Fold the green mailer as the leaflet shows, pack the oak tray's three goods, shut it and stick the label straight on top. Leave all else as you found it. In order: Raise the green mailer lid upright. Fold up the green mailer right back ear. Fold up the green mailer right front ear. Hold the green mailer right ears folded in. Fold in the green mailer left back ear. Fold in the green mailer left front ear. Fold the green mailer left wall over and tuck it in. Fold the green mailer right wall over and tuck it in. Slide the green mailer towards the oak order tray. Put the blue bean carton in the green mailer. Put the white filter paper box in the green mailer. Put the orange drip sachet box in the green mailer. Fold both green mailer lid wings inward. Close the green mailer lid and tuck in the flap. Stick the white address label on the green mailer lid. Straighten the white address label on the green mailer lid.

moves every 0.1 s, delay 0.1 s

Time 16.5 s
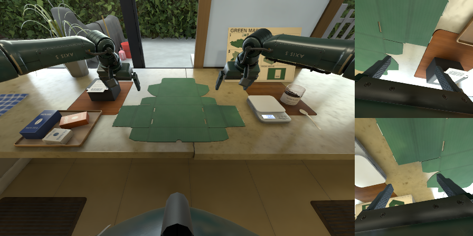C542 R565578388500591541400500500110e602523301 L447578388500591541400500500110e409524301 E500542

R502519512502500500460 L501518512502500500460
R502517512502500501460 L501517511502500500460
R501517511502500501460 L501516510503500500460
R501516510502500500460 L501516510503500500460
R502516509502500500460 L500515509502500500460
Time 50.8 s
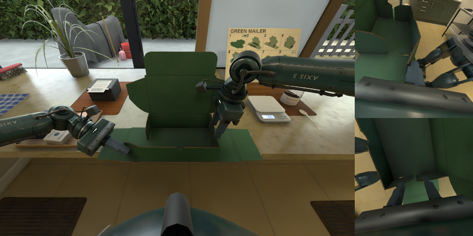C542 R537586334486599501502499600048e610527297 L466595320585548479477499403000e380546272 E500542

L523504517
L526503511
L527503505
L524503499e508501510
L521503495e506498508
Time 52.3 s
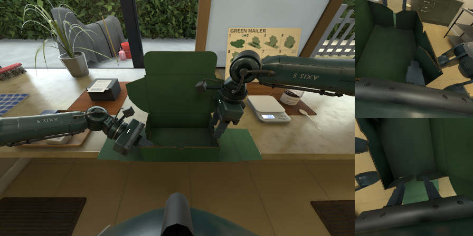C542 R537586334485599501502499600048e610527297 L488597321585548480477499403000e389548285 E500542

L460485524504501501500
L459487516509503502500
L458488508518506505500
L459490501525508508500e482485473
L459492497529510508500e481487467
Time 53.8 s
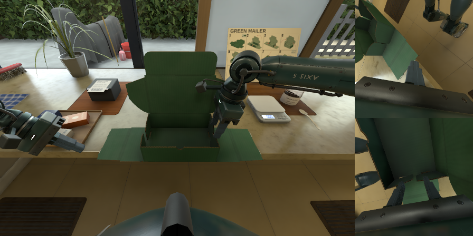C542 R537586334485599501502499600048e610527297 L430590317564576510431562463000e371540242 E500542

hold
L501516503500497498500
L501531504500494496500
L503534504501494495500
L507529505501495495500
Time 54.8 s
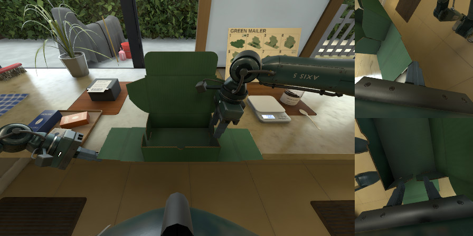C542 R537586334485599501502499600048e610527297 L440605319572567517444571458000e371542246 E500542

L513468502497501497500
L513465502497503498500
L514465502497505499500
L516466502499506501500
L518468503502507502500
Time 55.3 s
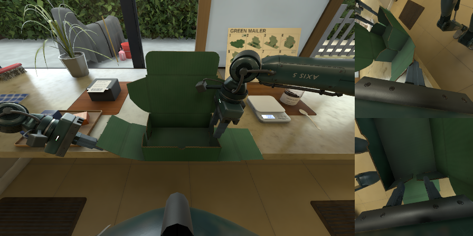C542 R537586334485599500502500600049e610527297 L447588319576564510445572458000e371541248 E500542

Re499503501 L521472505505509503500e504492519
R501511501500500499500 L524475509507509504500
L525479513507506504500
L526483517506504504500
L525489524505501503500
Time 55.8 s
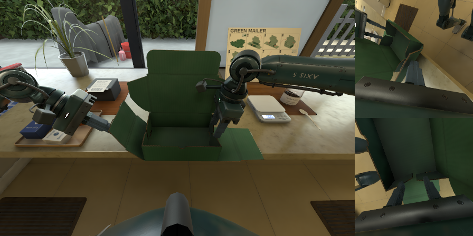C542 R537586334486599501502500600048e610527297 L460574323572569507434571474000e374537259 E500542

L523494529504496502500
L521499533502492501500
L518504533500491500510
L512508524506496502508
L506508515513502504512
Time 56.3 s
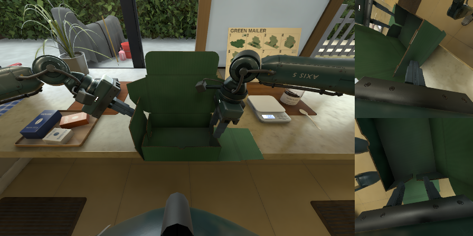C542 R537586334485599501502499600048e610527297 L470572338569571515435570472000e381535275 E500542

L504507511516505504500e501497501
L504507511517506505513e502497502
L505507509516503508500e502499503
L506507506514499510517e503494504
L507507503512495512500e504490506
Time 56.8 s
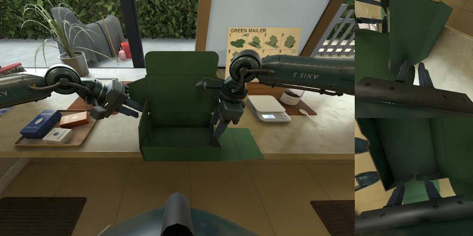C542 R537586334485599501502499600048e610527297 L473575344563571531426567496023e383534277 E500542

L509507502511494513517
L511510501508495515500
R502510500499500499503 L513512500505497517516
L513516500502499516500
R501509500499500499504 L512518501500500515500
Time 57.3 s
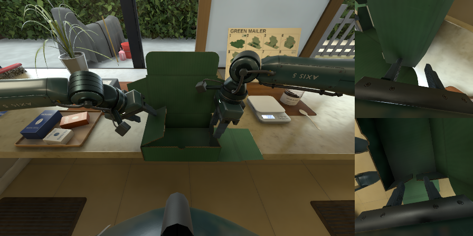C542 R537586334486599501502499600049e610527297 L478581345537578550410543500059e389529285 E500542

R502508500 L509520501499500517496
R502508500499500499504 L506520501500500518487
R502507500 L502516501500500518500e529490520
R501507500 L498514501499500519485
L495511501500500519500
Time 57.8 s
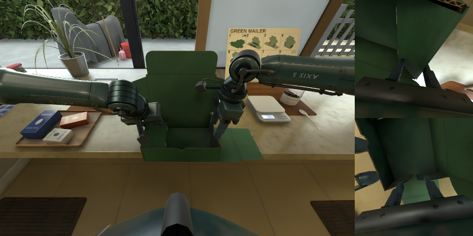C542 R537586334486599501502499600054e610527297 L482589345511586550401513500043e404525298 E500542

L494512501500500517490
L494517500499500510492
L493521500499500502491
R501507500 L493519500
L492519500497500501490
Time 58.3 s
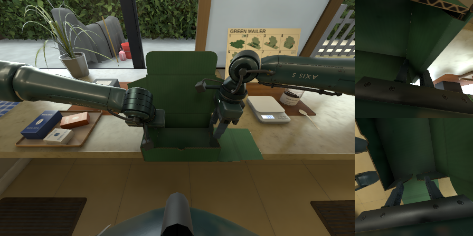C542 R537586334486599502502499600054e609527297 L479593345496585552400495500025e412523303 E500542

L492518500496499502490
L492518500496499502490
L491518500496499502500
L491517500496499501500
L491516500496499501500
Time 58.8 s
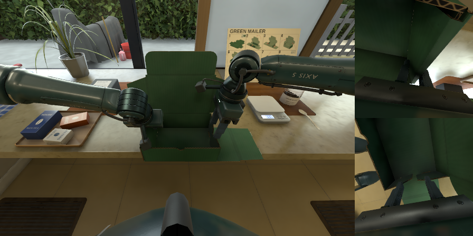C542 R537586334486599501502499600054e609527297 L479593345501585552400500501022e409524302 E500542

L492516500496499501490
L492515500496499500500
L491515500497499500500
hold
hold
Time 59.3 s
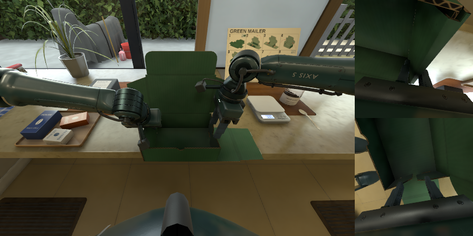C542 R537586334486599501502499600054e609527297 L479593345505585552400505501021e407525300 E500542

L494515500496500508510
L495516500496499512505
L498510501498499509500
L495507500499499505491
L494507500
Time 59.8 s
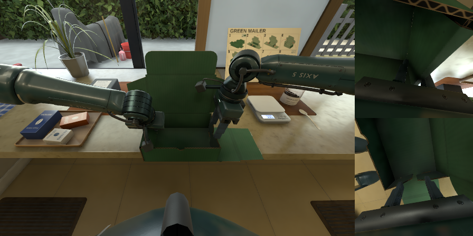C542 R537586334486599501502499600054e609527297 L479595345496586551400495500027e412525303 E500542

L492508500498499502490
L492508500498499502490
L493508500498499503490
L493507500498499502490
L494507500498499501491
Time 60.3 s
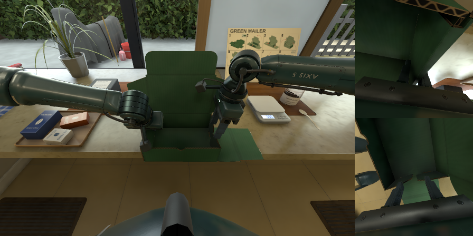C542 R537586334486599501502499600054e609527297 L479595345499586551400499501017e410525302 E500542

L494507500499499501492
L495506500499499500493
L497505500498500499495
L497505500498500498495
L497505500498500498495
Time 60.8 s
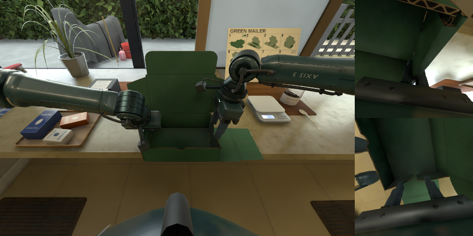C542 R537586334486599501502499600054e609527297 L477595345501586551400501499009e407526301 E500542

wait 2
L498505501498501500507
L498506500498501501500
L498510500
L498515500498500500507
L498518500498500500507
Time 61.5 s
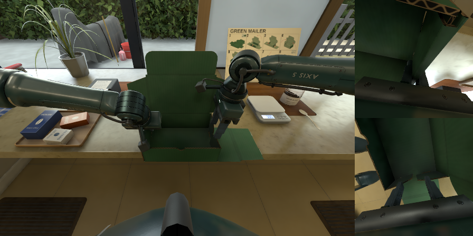C542 R537586334486599501502499600054e609527297 L478596345500586551400500500010e408526301 E500542

L498519501
L498518501
L498517501
L498519501
L498519502
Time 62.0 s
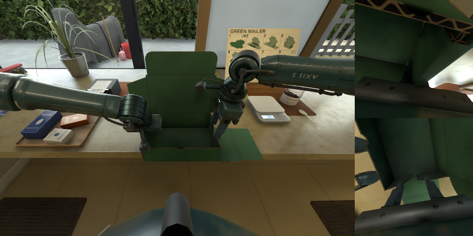C542 R537586334486599501502499600054e609527297 L478599345500587549400501499010e409528302 E500542

hold
L498518502
L498518502502501500500
hold
hold
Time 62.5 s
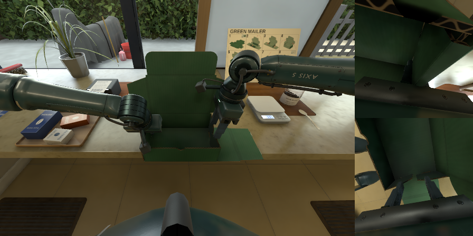C542 R537586334486599501502499600054e609527297 L478600345500588548400501499009e409528302 E500542

R502493498499499500497 L498514502502501503490
R505481494500497501488 L498511502502501506500
R512479494503490503500 L498510502e508499504
R520485494505483505486 Le508499504
R527491494507477508500
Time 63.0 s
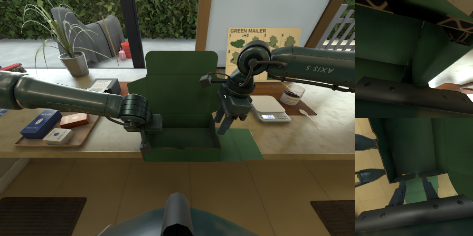C542 R540579331484599501494498600042e613525293 L478599344499588548400499500009e410527302 E500542

R531494493509473510486
R534496492509471510500
R534498492509470510488
R535503490511471510500
R537510488512474511500
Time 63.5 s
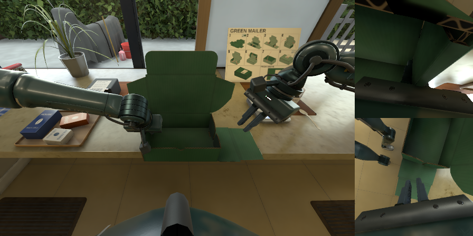C542 R557576327465593505450476583010e630532273 L478599344499588548400499500009e410526302 E500542

R535518486512479511500
R532524486512483511492
R528524487511486510500
R525523489509489508500
R520519491508491506500
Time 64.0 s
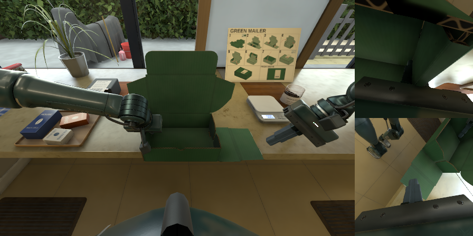C542 R576585318444582509432448551000e639539247 L478599344499588548400499500009e410526302 E500542

R516515493506493505500
R510509497503496503500
hold
hold
R500501501500500500500
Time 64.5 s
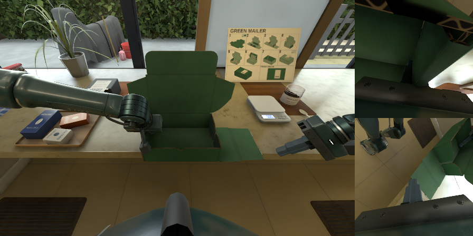C542 R584591315437577511431438539000e640539239 L478599344499588548400499500009e410526302 E500542

hold
hold
hold
L498510502502500504500
R499501502
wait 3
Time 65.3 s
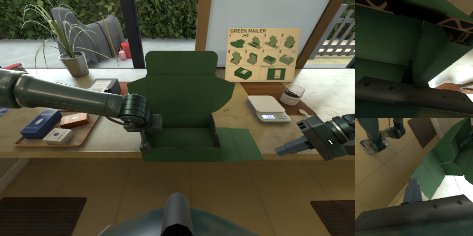C542 R583592315437577511431438539000e640539239 L478599344499588548400498500009e410526302 E500542

R501517503500502502500
R502532505500504504500
R501533506501504505500
R497528506501504505500
R487521505501503506500
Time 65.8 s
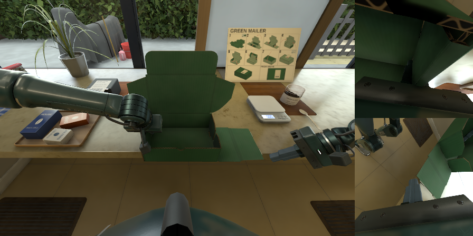C542 R584604316433573515437434541000e640540240 L478599344499588548400498500009e410526302 E500542

R478512504501501506500
R477501503500500505500
R480490502499500505500
R484478502498500504500
R487468501497499503500
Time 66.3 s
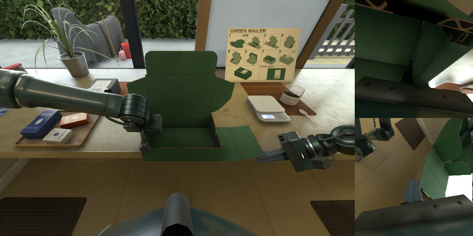C542 R574605318427566517445428542000e640542244 L477599344499588548400498500009e410526302 E500542

R487466501497497502500
R486466501498495501500
R484467502500493499500
R481469503502492497500
R479472505505492496500e497494518 Le507504504
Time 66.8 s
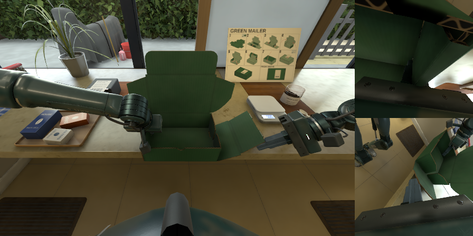C542 R566586318425565509442428539000e639540246 L478599344499588548400498500009e410526302 E500542

R477475508507492496500
R475479514507493496500
R475485520506496496500
R477490527505500497500
R479495531503504498500
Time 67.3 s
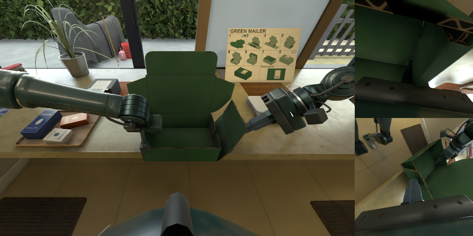C542 R553574325429570508433430523000e637538260 L478600344499588548400498500009e410526302 E500542

R481500534501508499500
R483504533501509500510e487495526
R489507525506504499508
R495507516513498497512
R497508512516495496500
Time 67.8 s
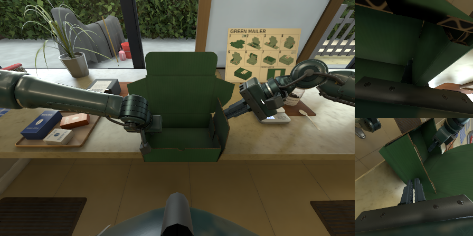C542 R544575340433571520433430523006e631536274 L478600344499588548400498500009e410527302 E500542

R497508511517495494516
R496508509516497492500
R495507506514501490514
R493507504512505488500
R491507502511506487518
